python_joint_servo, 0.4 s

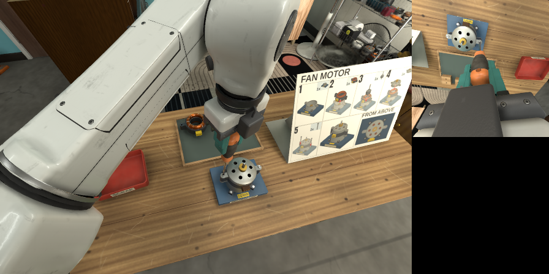R joints -71 82 80 116 -86 -102 113, 700 93 264, 1 0 -100, -38 92 0, 31. Torso joints 489. Base. Head -12 56. Camera 512 181 578, 55 -11 -83, -20 -98 0
arm.servo_j([-1.239, 1.422, 1.401, 2.028, -1.499, -1.780, 1.980])
arm.gripper.move(0.031)
torso.move(0.489)
base.move(0.000, 0.000, 0.000)
head.move(-0.204, 0.973)

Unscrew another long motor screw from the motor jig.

arm.servo_j([-1.240, 1.412, 1.398, 2.031, -1.490, -1.800, 1.042])
arm.gripper.move(0.000)
head.move(-0.203, 0.973)
